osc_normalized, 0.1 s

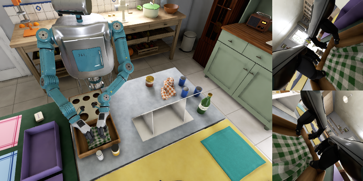R 665 -77 71, 37 5 -93, 74 59 33, 33, tips 15 22 125, 21 70 125, 4 70 125. L 654 14 71, 37 5 -93, -87 36 -33, 36, tips 16 -20 125, 21 -70 125, 4 -70 125. Base. Camera 1122 73 928, -66 20 -73, 28 96 2

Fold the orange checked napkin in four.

[-0.095, -0.053, 0.085, 0.000, 0.000, 0.000, 0.32, 0.000, 0.000, 0.000, 0.000, 0.000, 0.000, 0.000, 0.000, 0.000, -0.105, 0.025, 0.084, 0.000, 0.000, 0.000, 0.33, 0.000, 0.000, 0.000, 0.000, 0.000, 0.000, 0.000, 0.000, 0.000, 0.000, 0.000, 0.000]
